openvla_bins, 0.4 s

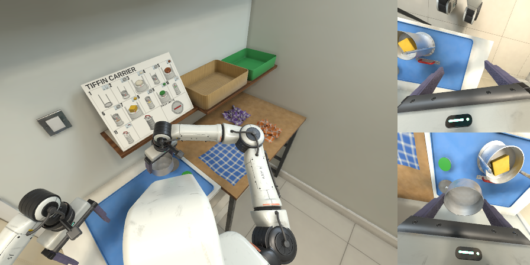R -176 136 835, -20 53 82, -67 53 -51, 112. L -363 359 612, 6 72 69, -40 65 -65, 128. Base. Camera 900, -5 -73 -69

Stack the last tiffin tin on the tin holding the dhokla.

126 107 92 130 163 162 212 128 128 128 128 128 128 255 128 128 128
